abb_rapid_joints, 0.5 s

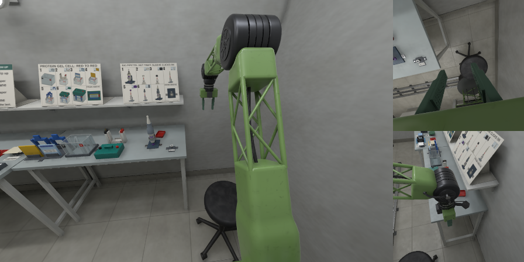R joints -1 29 81 0 70 0, 882 15 1107, 0 0 -100, 2 -100 0, 54. Torso joints 503. Base. Camera 29 185 1448, 85 -9 -52, -11 -99 0
MoveAbsJ [-1.1,28.9,81.4,-0.1,69.8,0.1], vmax, fine, tool0;
g_MoveTo 53.6;
Set_torso [502.8];
Set_base [0.0,0.0,0.0];

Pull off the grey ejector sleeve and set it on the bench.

MoveAbsJ [-1.1,29.0,81.4,-0.2,69.8,0.2], vmax, fine, tool0;
Set_base [0.0,84.7,0.0];
